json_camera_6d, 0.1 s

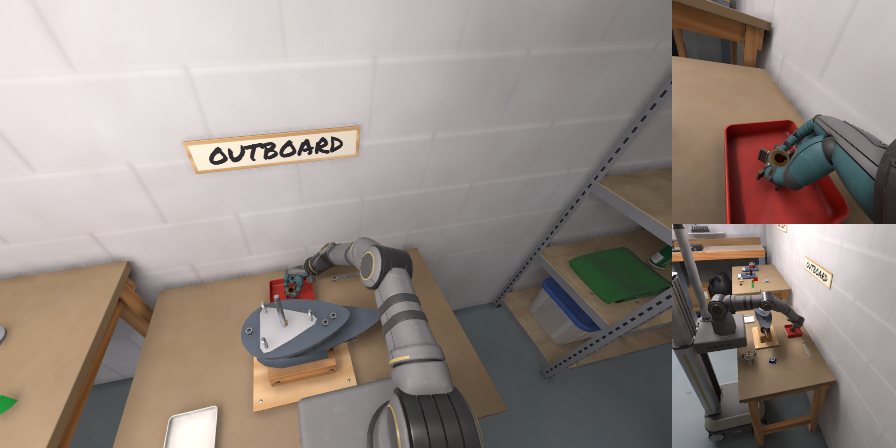R -155 229 929, -25 91 33, -84 -38 40, 13, tips 14 22 104, 13 56 105, 5 38 53. Base. Head -12 44. Camera 849, 0 -72 -69
{"arm": {"position": [-0.155, 0.229, 0.929], "rotation": [-0.483, 0.175, -0.858, -0.838, -0.376, 0.396], "gripper": 0.013, "thumb": [0.014, 0.022, 0.104], "index": [0.013, 0.056, 0.105], "middle": [0.005, 0.038, 0.053]}, "base": [0.000, 0.000, 0.000], "head": [-0.208, 0.768]}

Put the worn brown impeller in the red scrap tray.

{"arm": {"position": [-0.154, 0.238, 0.936], "rotation": [-0.485, 0.176, -0.857, -0.837, -0.377, 0.396], "gripper": 0.000, "thumb": [0.014, 0.030, 0.102], "index": [0.014, 0.048, 0.103], "middle": [0.005, 0.037, 0.053]}, "base": [0.000, 0.000, 0.000], "head": [-0.207, 0.767]}
